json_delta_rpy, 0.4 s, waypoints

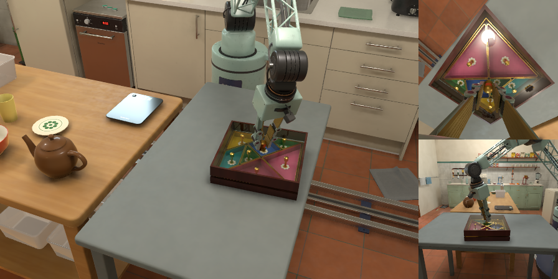R 787 337 109, -23 -18 -96, 64 -77 -1, 27. Camera 1854 556 892, -75 -29 -59, -37 93 1

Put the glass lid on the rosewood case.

{"arm": {"position": {"x": 0.1, "y": 0.3, "z": -9.1}, "rotation": {"roll": 0.1, "pitch": -0.3, "yaw": 0.0}, "grip": 0.23}}
